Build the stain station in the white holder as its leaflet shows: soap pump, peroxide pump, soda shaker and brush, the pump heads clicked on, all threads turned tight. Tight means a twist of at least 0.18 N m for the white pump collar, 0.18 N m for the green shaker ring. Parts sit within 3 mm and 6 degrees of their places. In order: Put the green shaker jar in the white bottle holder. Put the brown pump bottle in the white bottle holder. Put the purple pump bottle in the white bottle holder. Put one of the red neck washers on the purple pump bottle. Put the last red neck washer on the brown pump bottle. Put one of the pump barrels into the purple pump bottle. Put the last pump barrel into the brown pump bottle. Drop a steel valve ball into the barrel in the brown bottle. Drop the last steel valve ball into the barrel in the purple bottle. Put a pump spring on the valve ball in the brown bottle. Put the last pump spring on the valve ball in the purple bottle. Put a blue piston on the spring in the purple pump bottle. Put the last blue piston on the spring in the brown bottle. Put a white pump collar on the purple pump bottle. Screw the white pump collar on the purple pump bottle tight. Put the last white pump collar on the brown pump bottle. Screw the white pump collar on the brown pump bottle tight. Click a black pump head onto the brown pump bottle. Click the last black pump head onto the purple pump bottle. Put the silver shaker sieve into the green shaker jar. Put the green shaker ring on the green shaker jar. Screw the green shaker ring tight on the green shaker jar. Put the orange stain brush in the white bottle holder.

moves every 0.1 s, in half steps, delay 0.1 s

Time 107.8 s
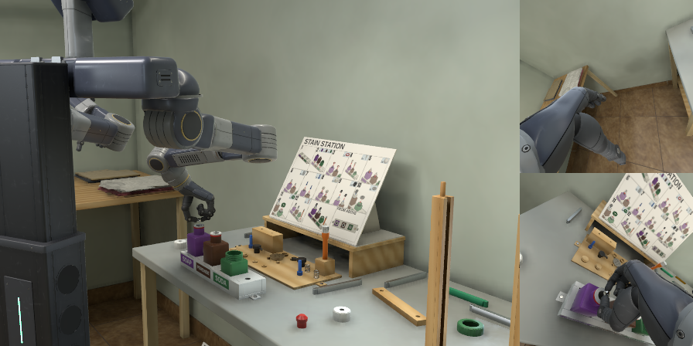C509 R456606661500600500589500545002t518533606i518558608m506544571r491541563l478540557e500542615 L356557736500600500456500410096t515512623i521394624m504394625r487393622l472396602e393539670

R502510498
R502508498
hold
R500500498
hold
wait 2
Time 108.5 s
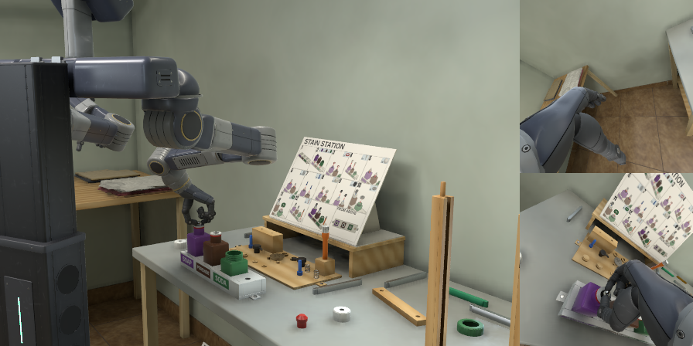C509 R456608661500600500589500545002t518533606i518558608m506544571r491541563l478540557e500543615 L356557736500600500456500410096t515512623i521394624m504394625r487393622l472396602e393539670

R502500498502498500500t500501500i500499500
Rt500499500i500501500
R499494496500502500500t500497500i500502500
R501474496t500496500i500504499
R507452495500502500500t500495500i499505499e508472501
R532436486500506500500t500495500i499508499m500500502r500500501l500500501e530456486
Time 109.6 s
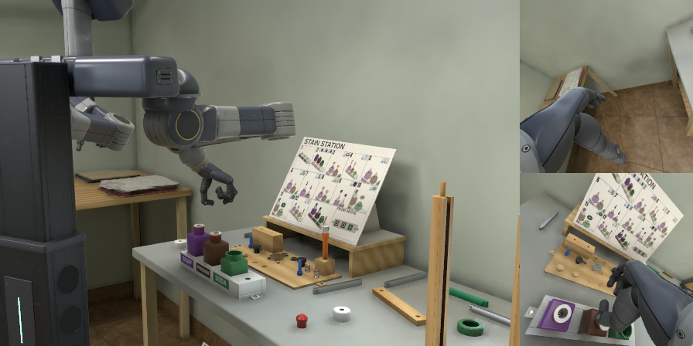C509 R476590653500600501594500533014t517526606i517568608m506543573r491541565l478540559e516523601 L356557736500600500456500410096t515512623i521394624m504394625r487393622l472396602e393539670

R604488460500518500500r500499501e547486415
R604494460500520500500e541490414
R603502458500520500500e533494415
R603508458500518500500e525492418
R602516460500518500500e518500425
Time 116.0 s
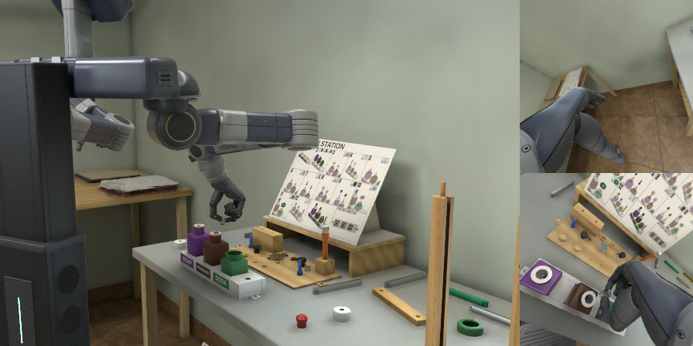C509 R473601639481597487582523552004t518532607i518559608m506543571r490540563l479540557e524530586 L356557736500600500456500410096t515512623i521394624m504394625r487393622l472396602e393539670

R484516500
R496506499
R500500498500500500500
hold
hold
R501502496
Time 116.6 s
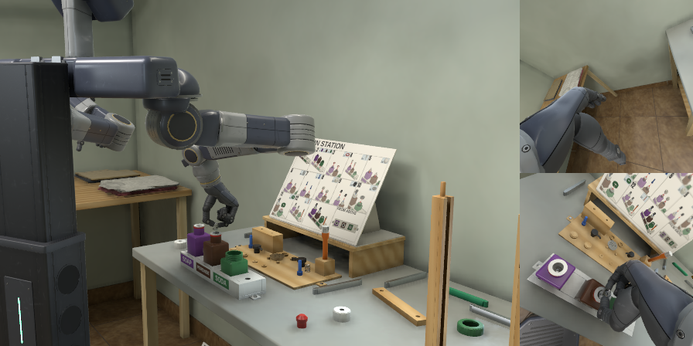C509 R470604640480597486581525554004t518532607i518559608m506543571r490540563l479540557e522533589 L356557736500600500456500410096t515512623i521394624m504394625r487393622l472396602e393539670

R501504496502500500500
R499506496
R499506496
R502506500
R504504501502500500500
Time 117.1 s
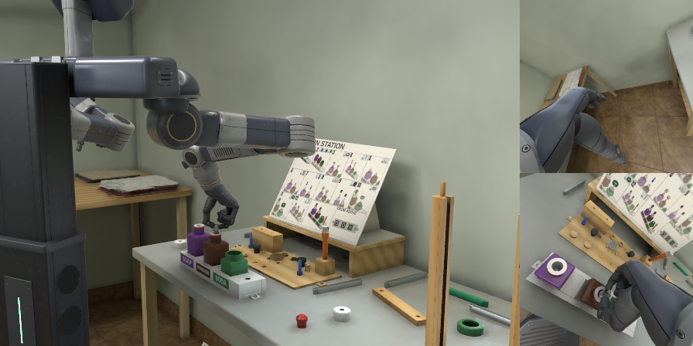C509 R470606640480597487581524554004t518532607i518559608m506543571r490540563l479540557e522534588 L356557736500600500456500410096t515512623i521394624m504394625r487393622l472396602e393539670

R500504498509500489500
R495504495515500478500
R493506493519500473500
R493506495517500474500e476504546
R496504497510500483500
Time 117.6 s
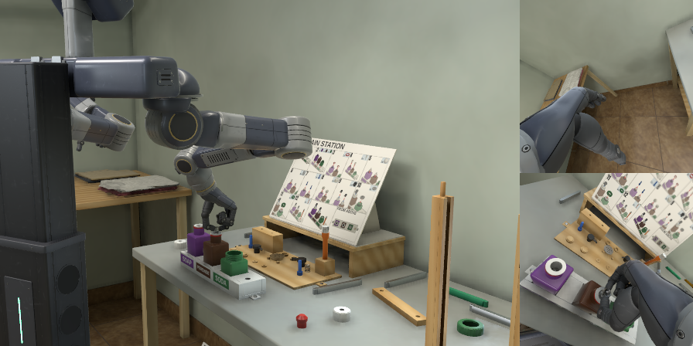C509 R470607640493600497583508556004t518532607i518559608m506543571r490540563l479540557e520536593 L356557736500600500456500410096t515512623i521394624m504394625r487393622l472396602e393539670

R498500498
hold
hold
hold
hold
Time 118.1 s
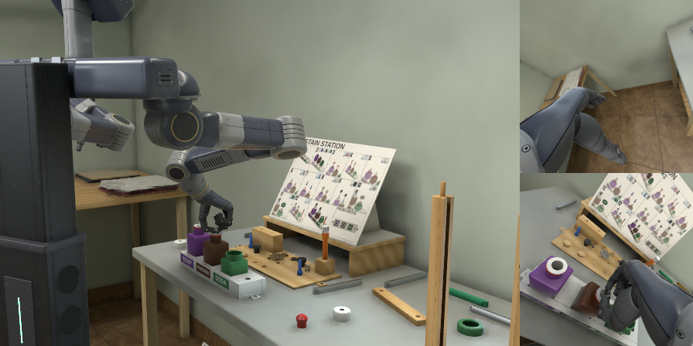C509 R470608640500600501583499556004t518532607i518559608m506543571r490540563l479540557e517536597 L356557736500600500456500410096t515512623i521394624m504394625r487393622l472396602e393539670

R499500496
hold
hold
R500500498502500500500
hold
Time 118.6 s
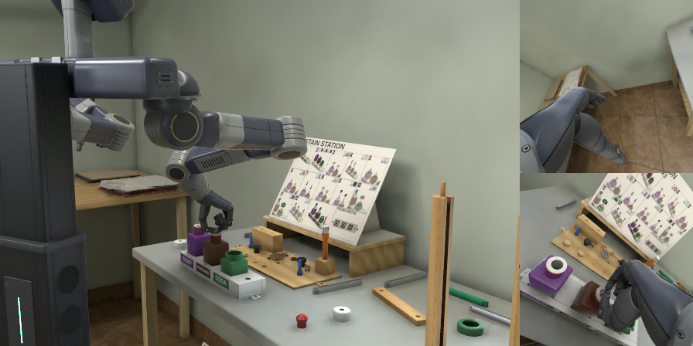C509 R470608640500600501583499556004t518532607i518559608m506543571r490540563l479540557e517536597 L356557736500600500456500410096t515512623i521394624m504394625r487393622l472396602e393539670

hold
R500498498500498500500i500499500
Rt500499500i500501500
Rt500497500i500502500
R500496498500502500500t500496500i500503499
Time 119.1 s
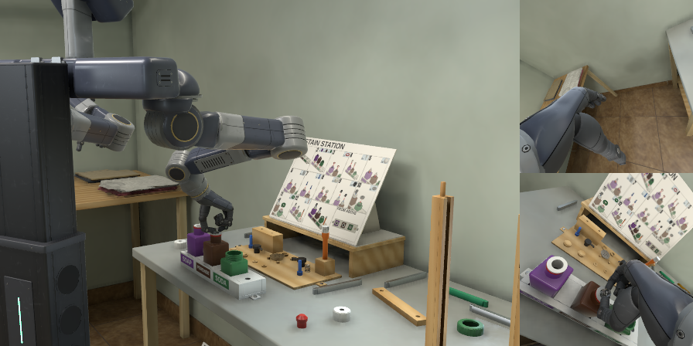C509 R470608640500600501582499557006t517531607i518561609m506543571r490540563l479540557e517536597 L356557736500600500456500410096t515512623i521394624m504394625r487393622l472396602e393539670

R500482498t500495500i500504499
R500468498t500496500i499507500m500500502r500500502l500500501
R500462498m500500503l500500502
R499464496r500500502e504476499
R499478496m500500502r500500502e502484500
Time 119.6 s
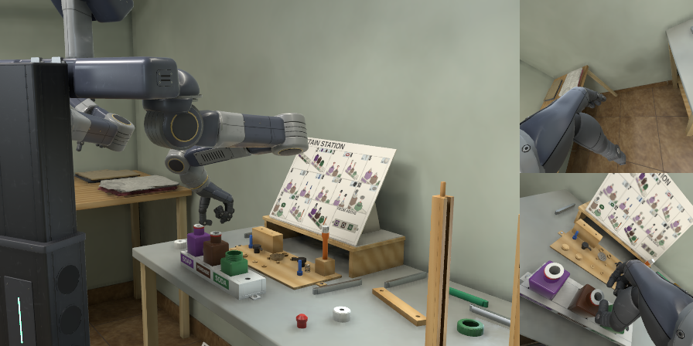C509 R470600639500600501583499556015t518526606i517568608m506543573r490540564l478540558e518532597 L356557736500600500456500410096t515512623i521394624m504394625r487393622l472396602e393539670

R500492498l500499501
Ri500500499
Rl501499501
hold
Rt500498504i500504506m500500504
Rt500488513i500515515m499504522
Rt499474517i502528517m498525542
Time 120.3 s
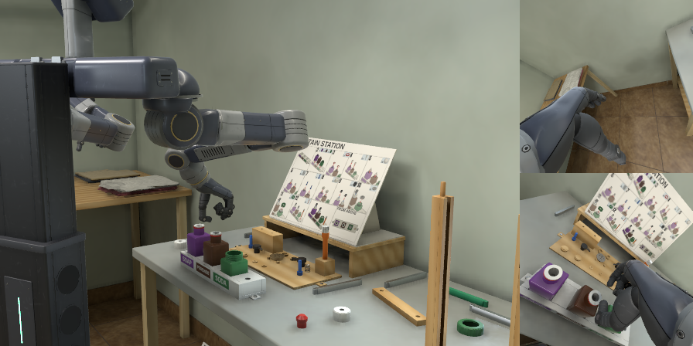C509 R470599639500600501583499556021t518522612i517574615m506543581r490540566l479539560e518532597 L356557736500600500456500410096t515512623i521394624m504394625r487393622l472396602e393539670

Rt500468512i503529510m499549544
R500498498t499474504i506520502m501557528
Rt498486500i505510499m502537509
Rt498495499m501520501
hold
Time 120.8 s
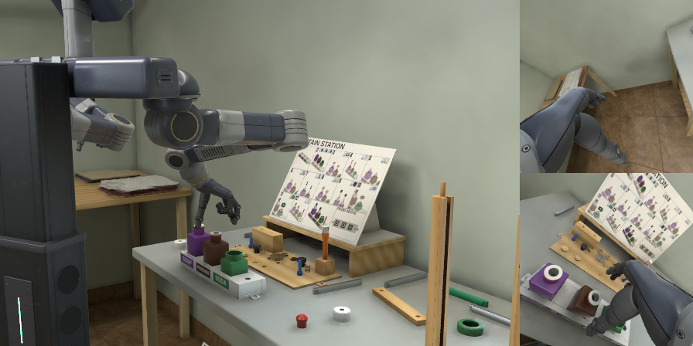C509 R470599639500600501583499556096t516488623i523605625m506602625r490540566l479539560e518532597 L356557736500600500456500410096t515512623i521394624m504394625r487393622l472396602e393539670

Rm500504500
R502498498t500503501i501496501m500496500
R518492500500500498500t500511501i501488500m500488499
R538486501497500496500m500489500
R561494502495500495500t500513500i500493499m500488500
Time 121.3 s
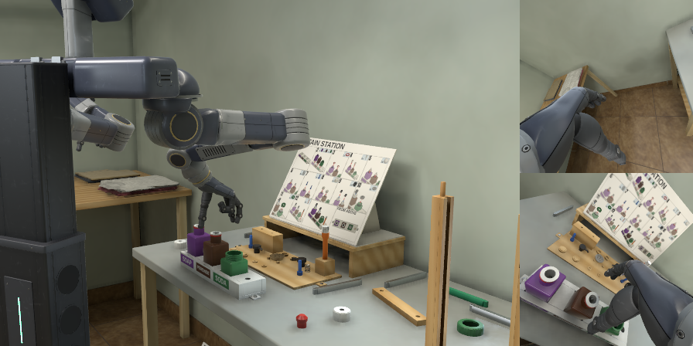C509 R474598640502600500583498556082t516497625i524593626m506596625r490540566l479539560e520530594 L356557736500600500456500410096t515512623i521394624m504394625r487393622l472396602e393539670

R575508502493500493500t499511500i500492499m500488500e520474457
R581518501493500491500t500513500i500488500m500488500e520476457
R579522503495500491500t500513500i500488500m500488500e515486462
R579522503495500491500t500511500i500488500m500488500e512488468
R579522503495500491500t500510500i500488500m500488500e512490470
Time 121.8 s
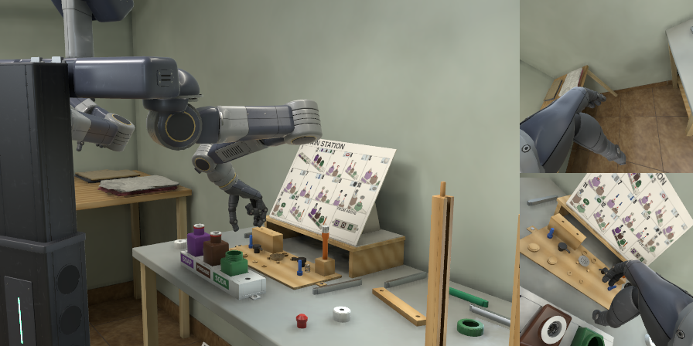C509 R494602641508599495583496556051t515513624i524580625m506580625r490540566l479539560e525525584 L356557736500600500456500410096t515512623i521394624m504394625r487393622l472396602e393539670

R579522503495500491500t500509500i500490500m500490500e509490475
R579522501495500491500t500508500i500495500m500495500
R579522501493500491500t500503500i500497500m500497500
R577524504493500493500i500499500
R577522504495500493500t500501500i500498500m500497500r500500499l500500499e501498494
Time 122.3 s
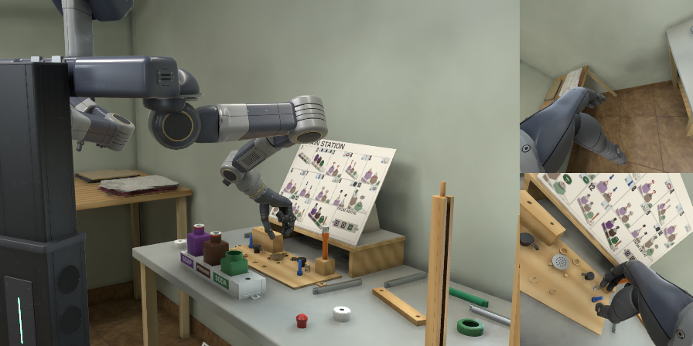C509 R518609642517598488582493557029t515524625i524568625m506568625r490540566l479539560e527523576 L356557736500600500456500410096t515512623i521394624m504394625r487393622l472396602e393539670

R575522502495500491500t500502500i500499500m501499500r500499500l500501500
R567518503495500491500i499500500r500500501
R551514501i500501500m500501500r500500501
R528508500499500496500
Rl500499500
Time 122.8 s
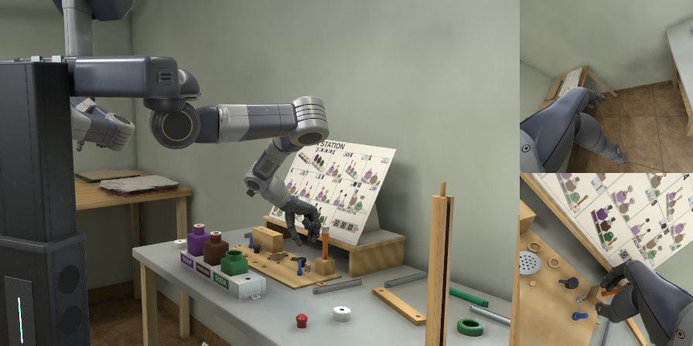C509 R534614643523596484582490557027t515526625i524568625m506568625r490540567l479540560e528524575 L356557736500600500456500410096t515512623i521394624m504394625r487393622l472396602e393539670

hold
hold
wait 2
R498498500
hold
hold
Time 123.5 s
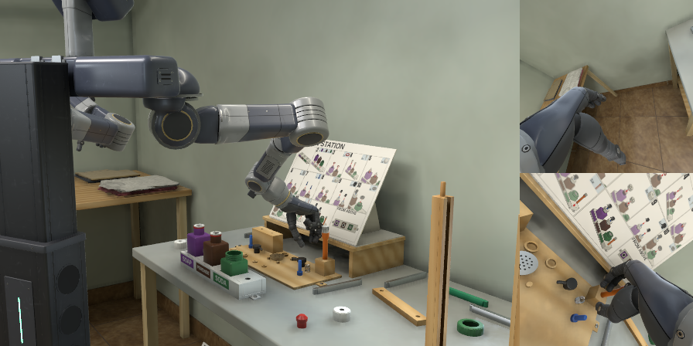C509 R534614643523596484582490557027t515526625i524568625m506568625r490540567l479539560e527524575 L356557736500600500456500410096t515512623i521394624m504394625r487393622l472396602e393539670

R498498498
hold
R498502498
R498522498e497512510
R500544498e496526515
R500558498e494542515
R500562498e492548515
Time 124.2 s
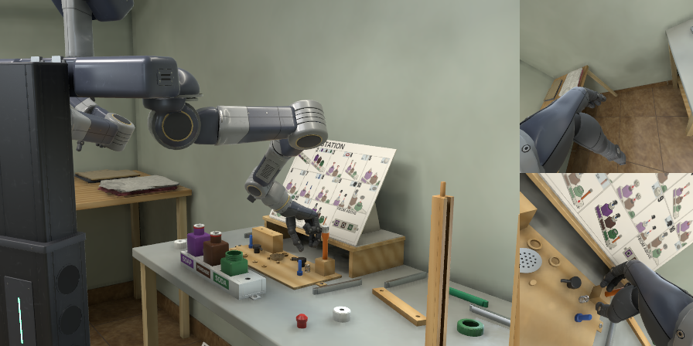C509 R534619644523596484582490557027t515526625i524568625m506568625r490540567l479539560e527527577 L356557736500600500456500410096t515512623i521394624m504394625r487393622l472396602e393539670

R498554498500500500500e493550505
R498542498e493552495
R499522496e495536493
hold
R500498498
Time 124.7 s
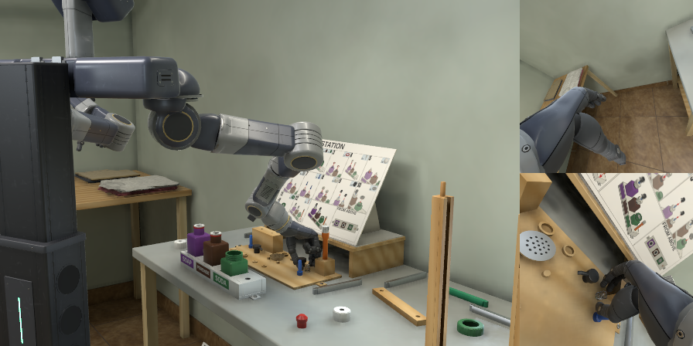C509 R534632643523596483582490557027t515526625i524568625m506568625r490540567l479539560e525539577 L356557736500600500456500410096t515512623i521394624m504394625r487393622l472396602e393539670

hold
Rt500505500i500496500m500496500
R498502498i500495500m500495500
Rt500505500i500495500m500495500
R500502498t500505500i500495500m500495500
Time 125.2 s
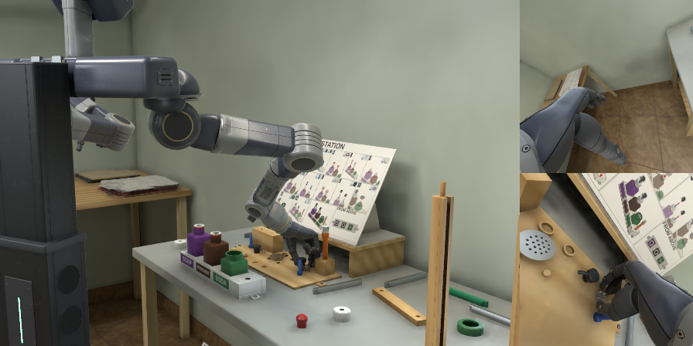C509 R534632643523596484582490557019t515530625i524564625m506564626r490540567l479539560e525539577 L356557736500600500456500410096t515512623i521394624m504394625r487393622l472396602e393539670

Rt500505500i500495500m500495500
Rt500505500i500495500m500495500
Rt500505500i500494500m500494500
Rt500502499i500499499m500499499
Rt500505498i499498499m500498498r500500498l500501498
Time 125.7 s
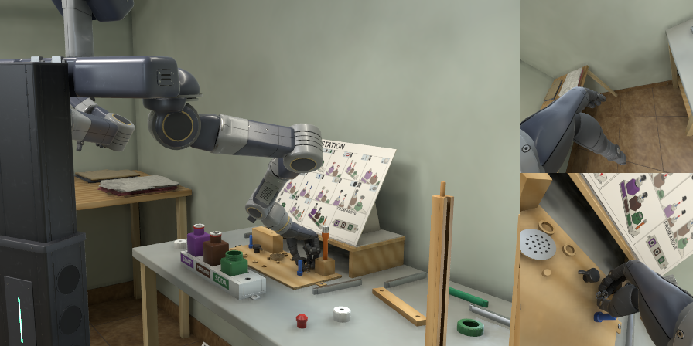C509 R534632643523596484582490557010t515534625i524558626m506558626r490540567l479539560e525540577 L356557736500600500456500410096t515512623i521394624m504394625r487393622l472396602e393539670

Rt500506498i499499499r500500497l501500497
R498494498t500507498i499496499m500497499
R494476499500498500500r500500497l501500497
R486454502502496500500
R461440507504488501500e508462497
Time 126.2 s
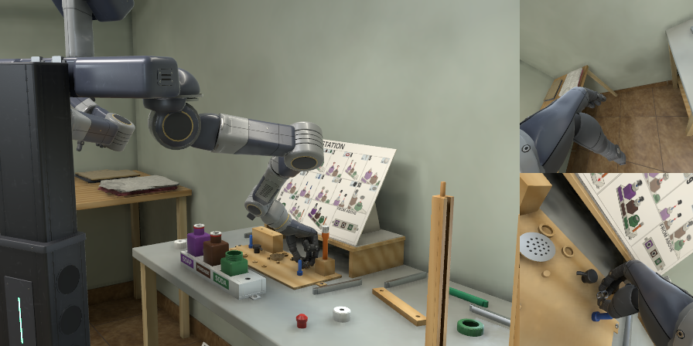C509 R533627644524596484581490558009t515535624i524559625m506558625r490540562l479539556e526537576 L356557736500600500456500410096t515512623i521394624m504394625r487393622l472396602e393539670

R431436511506478501500m500497499r500501498l500501499e506458501
R411444516506472501500
R403456517508468501500
R401462517508466501500e494492519
R401466517508468499500e494490529
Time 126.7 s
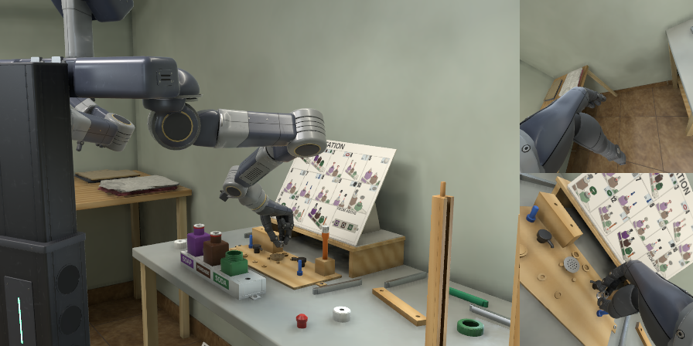C509 R510614648525597497563486576009t515535624i524559625m506558625r490541561l479540555e527530577 L356557736500600500456500410096t515512623i521394624m504394625r487393622l472396602e393539670

R399468518508468497500e489494540
R400468520508466497500e487498540
R400468520510466497500e484498545
R399468518510468497500e482502547
R399468518507468495500e475500556
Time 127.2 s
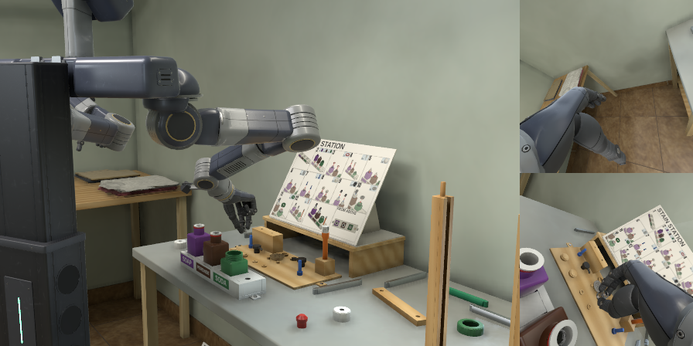C509 R483605654527595513536477590009t515535624i524559625m506558625r490541561l479540555e523529589 L356557736500600500456500410096t515512623i521394624m504394625r487393622l472396602e393539670

R399468518507468493500e470500561
R401472517509468491500e464506561
R405480517507468491500e460506560
R425496512505476493500e464508549
R452508506503486496500
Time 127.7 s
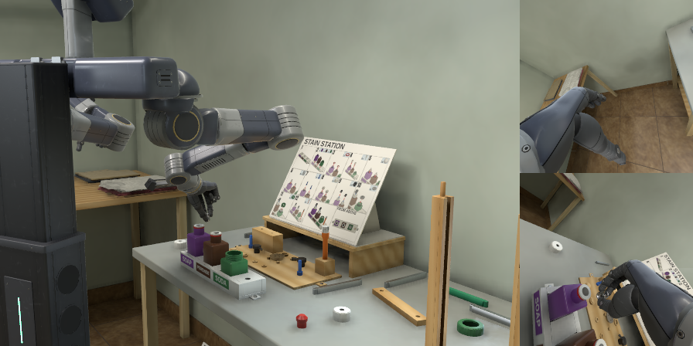C509 R457599660528592527508470595009t515535624i524559625m506558625r490541561l479540555e513531605 L356557736500600500456500410096t515512623i521394624m504394625r487393622l472396602e393539670

R478510501502492498500
Rt502506499
hold
hold
hold
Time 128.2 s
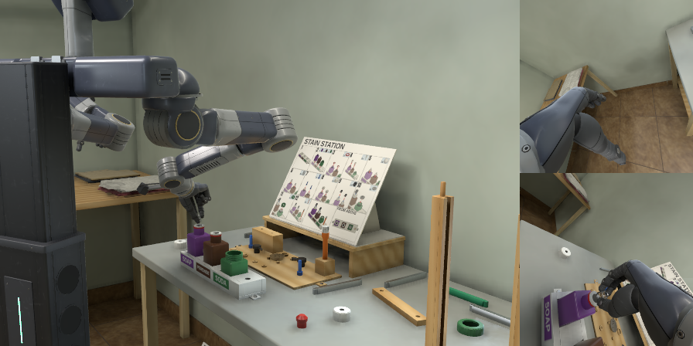C509 R455600660528592528504469595009t516534625i524559625m506558625r490541561l479540555e511532607 L356557736500600500456500410096t515512623i521394624m504394625r487393622l472396602e393539670

hold
hold
R502500498
hold
Rt499506498
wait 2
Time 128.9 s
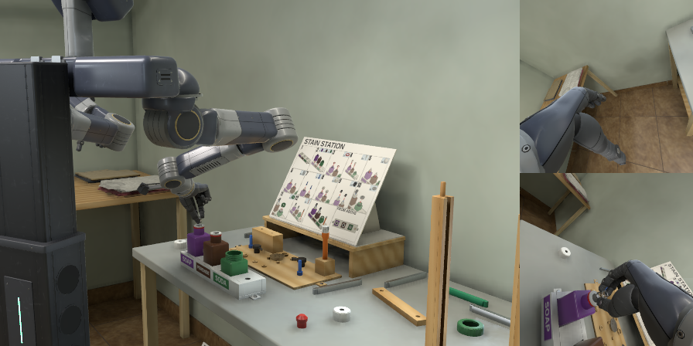C509 R455600660528592528504469595009t516534625i524559625m506558625r490541561l479540555e511532606 L356557736500600500456500410096t515512623i521394624m504394625r487393622l472396602e393539670

R500502498502500502500
R500508498504500501500
R501510496
R501508496
R499504496
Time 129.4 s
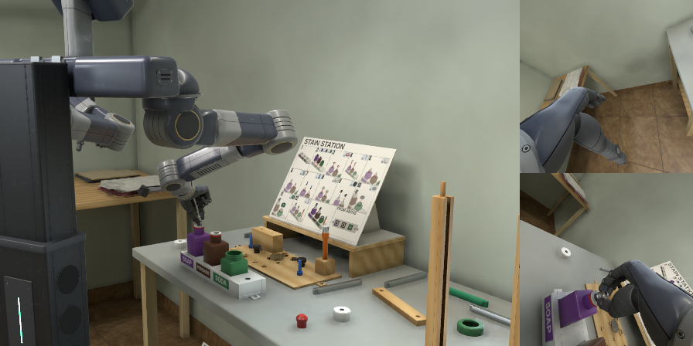C509 R455602660528591530504468595009t515534625i524558625m506558625r490541561l479540555e511533606 L356557736500600500456500410096t515512623i521394624m504394625r487393622l472396602e393539670

R499502494498500500500
R500502498488500502500
R501502504476500501500
R501504508468500502500e493468511
R499504510468500502500e494466513
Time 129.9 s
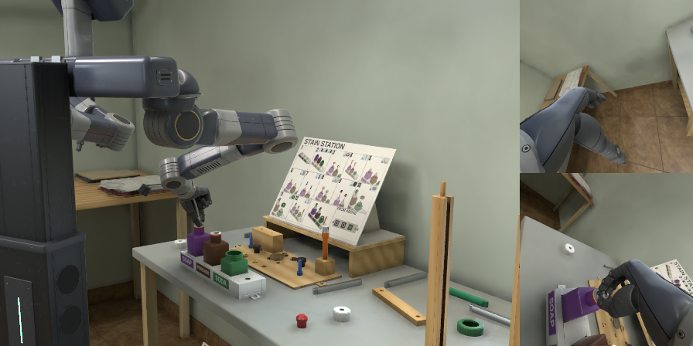C509 R455603660527594521505477597009t515534625i524558625m506558625r490541561l479540555e511532606 L356557736500600500456500410096t515512623i521394624m504394625r487393622l472396602e393539670

R499502506480500503500
R500504498492500501500
Rt502507499i500498500
hold
hold
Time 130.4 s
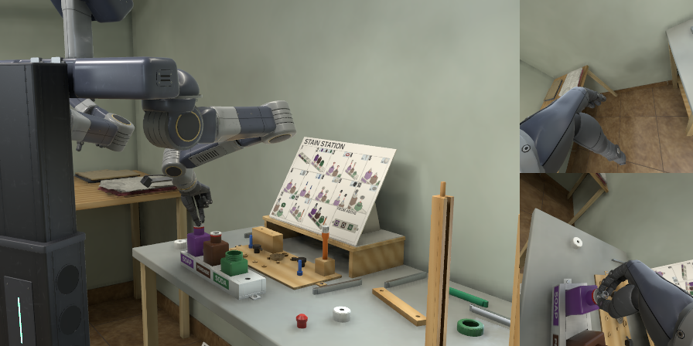C509 R455603661526596507505492600009t515534625i524557625m506558625r490541561l479540555e510527608 L356557736500600500456500410096t515512623i521394624m504394625r487393622l472396602e393539670

hold
hold
Rt500504499i500499500m500499500
R501506496498498500500t500501500i500499500m500499500
Rt500499500i500501500m500501500
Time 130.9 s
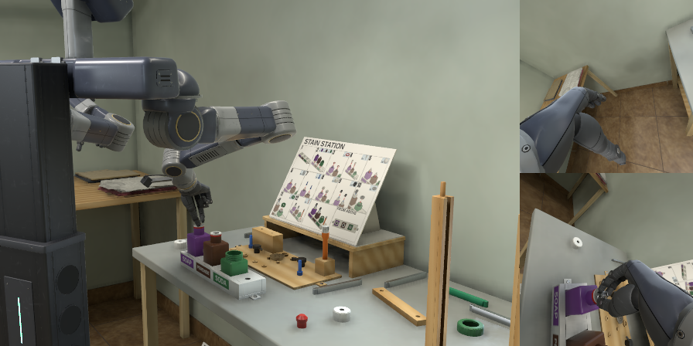C509 R455603661526596507504492600009t515533625i524557626m506558626r490541561l479540555e511527608 L356557736500600500456500410096t515512623i521394624m504394625r487393622l472396602e393539670

R499504496500500500500t500498500i500503500m500503500
R499492496t500497500i500505500m500504500
R501480496t500494499i500508500m500507500r500500501l500500501
R502472498t500493499i500509500m500507500r500500502l500500502
R500470498t500495499i500506500m500506500r500500504l500499503
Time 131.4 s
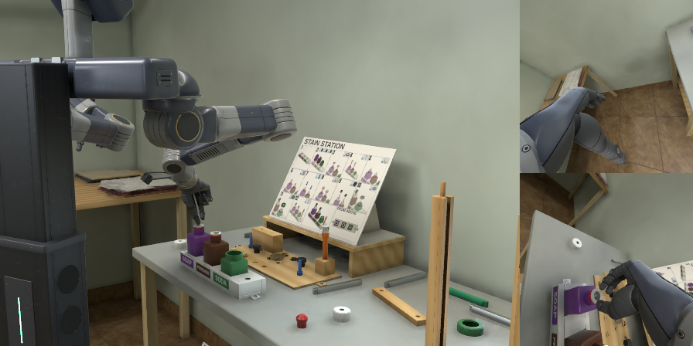C509 R455601661526596506504492600020t515528625i524563625m506564626r490541561l479540555e511526607 L356557736500600500456500410096t515512623i521394624m504394625r487393622l472396602e393539670

R499482496t500498500r500499503
Rr500500502l500499503
Rt500501500r500500502
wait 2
Rt500496500i500506501m500496497
Rt499485502i497518503m499483486
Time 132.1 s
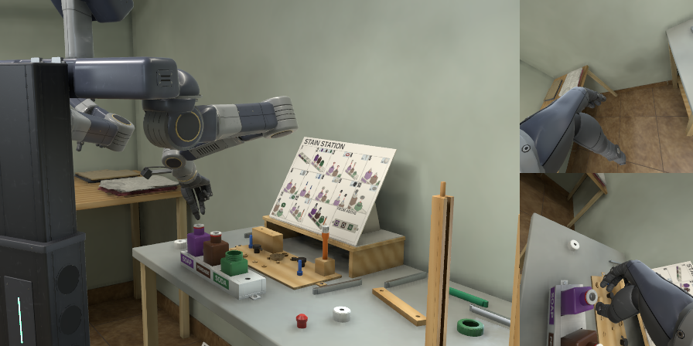C509 R455598661526596506504492600028t515525625i524569626m506567625r490540566l478539560e511524607 L356557736500600500456500410096t515512623i521394624m504394625r487393622l472396602e393539670

Rt500472501i495529501m499478470
Rt500468498i495530497m500481459
Rt501476496i494520495m501492465
Rm501497483
Rm500499494
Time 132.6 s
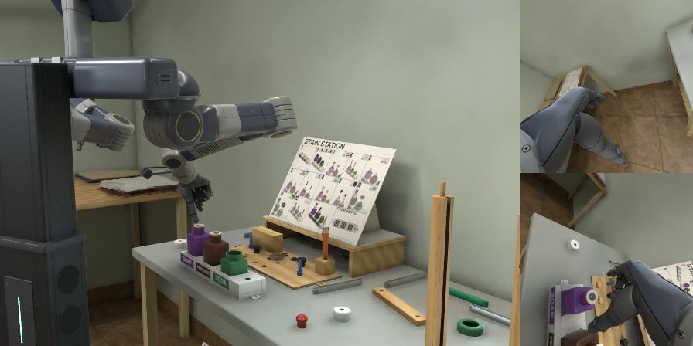C509 R455598661526596506504492600067t515490624i517602625m506543579r490540566l478539560e511524607 L356557736500600500456500410096t515512623i521394624m504394625r487393622l472396602e393539670

Rm500500497
hold
Rm500501498
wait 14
R500498498
R498496498
R492490499498498500500e500508500
R484484500496496503500e502518498
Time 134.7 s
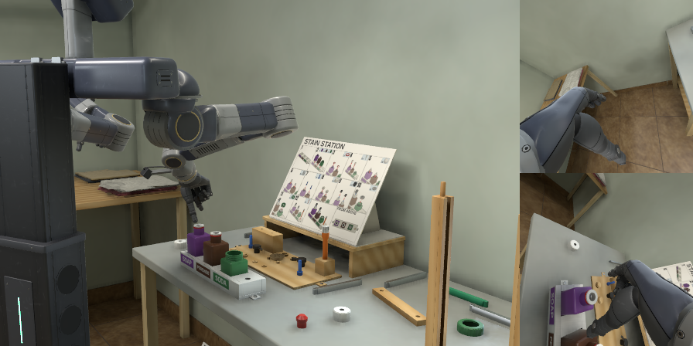C509 R455597661526596506504492600071t515487623i516603625m506544575r490540566l478539560e511525607 L356557736500600500456500410096t515512623i521394624m504394625r487393622l472396602e393539670

R478476501497494504500e503534494
R474468503495492507500e505548489
R476460503493490509500e504554485
R480454503493490511500e504562481
R488450502495488511500e501568478
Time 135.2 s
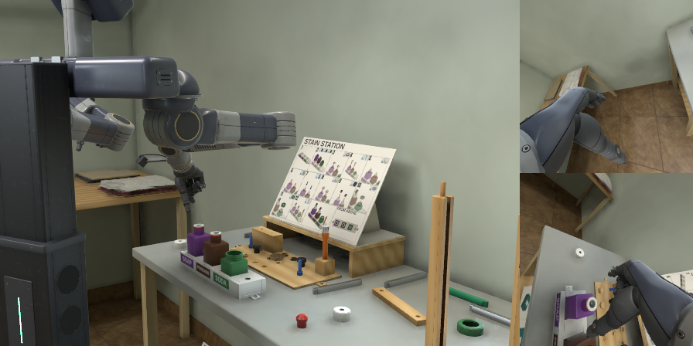C509 R448589662520598503497498600071t515487623i516603625m506544575r490540566l478539560e512537604 L356557736500600500456500410096t515512623i521394624m504394625r487393622l472396602e393539670

R498448500495486511500e495570476
R506448499494486513500e493570475
R516450498496488513500e491566475
R524456495498488512500e489560475
R525462493500488512500e487552476
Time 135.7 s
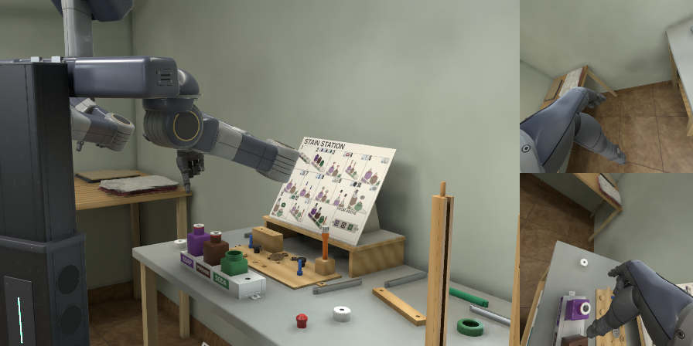C509 R449575662508600500485501599071t515487623i516603624m506544575r490540566l478539560e511555597 L356557736500600500456500410096t515512623i521394624m504394625r487393622l472396602e393539670

R527468492499488510500e487544480
R523476491501490508500e488534483
R519484491501494504500e490524489
R511490494500496502500e493514495
hold
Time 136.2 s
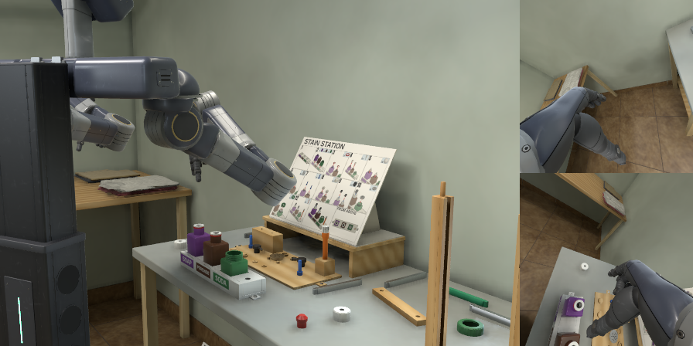C509 R455569661501600500477500597071t515487623i516604624m506544575r490540566l478539560e508563593 L356557736500600500456500410096t515512623i521394624m504394625r487393622l472396602e393539670

hold
hold
hold
hold
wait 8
R512516511502498498500t500512502i500493501
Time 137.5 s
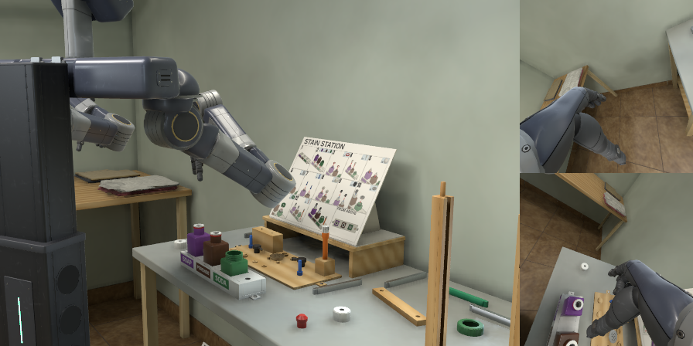C509 R455569661500600500476500597071t515487623i516604624m506544575r490540566l478539560e508564593 L356557736500600500456500410096t515512623i521394624m504394625r487393622l472396602e393539670

R526536525504496497500t500517501i500488501
R535550534505494495500t500516498i500488501
R540556539507494493500t500511492i500493499
R542558541507494493500t500512484i499492489
R542558541507494493500t500510485i499490485
